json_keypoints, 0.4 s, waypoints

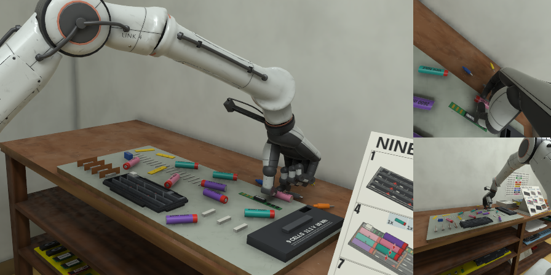R 754 -219 19, -14 0 -99, 99 -3 -14, 2, tips 24 49 154, 26 82 156, 9 62 101, -14 57 90, -30 56 81. Base. Camera -110 -701 437, 74 61 -28, 64 -76 5
{"arm": {"points": [771.5, -219.2, 138.1, 743.3, -218.4, 21.0, 765.1, -219.2, 17.8], "thumb": [24.3, 48.8, 154.2], "index": [25.6, 82.4, 156.2], "middle": [9.1, 62.0, 100.8], "ring": [-13.9, 57.4, 90.4], "little": [-29.8, 56.2, 81.2]}, "base": [0.0, 0.0, 0.000]}

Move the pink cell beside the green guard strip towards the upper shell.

{"arm": {"points": [772.1, -219.5, 157.5, 744.9, -218.7, 40.2, 764.7, -219.4, 37.3], "thumb": [25.2, 57.8, 150.2], "index": [26.6, 73.5, 152.4], "middle": [9.1, 62.1, 94.2], "ring": [-13.8, 58.4, 83.9], "little": [-29.6, 57.8, 76.0]}}
